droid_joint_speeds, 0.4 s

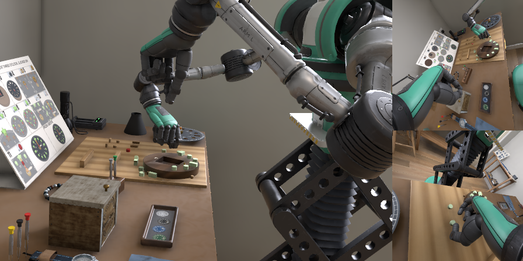R joints 49 47 -58 78 95 -97 -116, 411 -250 806, 1 1 -100, -77 64 0, 13, tips 18 27 107, 18 66 108, 6 43 69, -10 40 60, -21 40 55. L joints 26 58 -1 124 87 -89 -15, 402 233 1062, 0 0 -100, -57 82 0, 0, tips 14 -41 123, 18 -52 126, 6 -44 68, -10 -42 60, -21 -40 54. Torso joints 291. Base. Camera 386 1011 1206, -5 -97 -26, -99 3 10

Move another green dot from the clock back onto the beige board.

[0.20, -0.17, -0.40, 0.59, -0.16, -0.35, -0.30, 0.87, 0.000, 0.000, 0.000, 0.000, 0.000, 0.000, 0.000, -0.001, 0.003, 0.000, -0.001, 0.011, -0.001, 0.000, 0.004, 0.01, 0.00, -0.01, 0.00, 0.00, 0.00, 0.00, 1.00, 0.000, 0.000, 0.000, 0.000, 0.000, 0.000, 0.000, 0.000, 0.000, 0.000, 0.000, 0.000, 0.000, 0.000, 0.000, -0.001, 0.000, 0.000, 0.000]
